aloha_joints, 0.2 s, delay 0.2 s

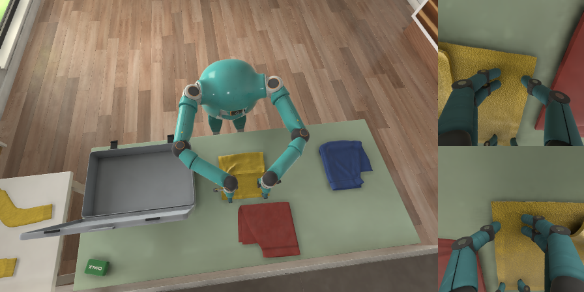R joints 113 44 -74 72 91 -90 -129, 613 -97 20, -1 0 -100, -100 -3 1, 34, tips 0 -26 146, 12 25 147, -12 25 147. L joints 110 42 -66 70 -96 95 53, 616 97 20, -2 2 -100, 100 4 -2, 33, tips 0 26 146, 12 -25 147, -12 -25 147. Torso joints 342. Base. Camera 876 -189 1269, -41 6 -91, 13 99 0
[1.914, 0.732, -1.160, 1.218, -1.667, 1.657, 0.932, 0.27, 0.000, 0.026, 0.146, 0.012, -0.025, 0.147, -0.012, -0.025, 0.147, 1.975, 0.775, -1.289, 1.253, 1.580, -1.564, -2.257, 0.27, 0.000, -0.026, 0.146, 0.012, 0.025, 0.147, -0.012, 0.025, 0.147, 0.342, 0.000, 0.000, 0.000]

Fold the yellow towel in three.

[1.906, 0.729, -1.163, 1.215, -1.672, 1.649, 0.930, 0.27, 0.000, 0.026, 0.145, 0.012, -0.025, 0.147, -0.012, -0.025, 0.147, 1.967, 0.771, -1.291, 1.248, 1.575, -1.558, -2.260, 0.26, 0.000, -0.025, 0.145, 0.012, 0.025, 0.147, -0.012, 0.024, 0.146, 0.341, 0.000, 0.000, 0.000]
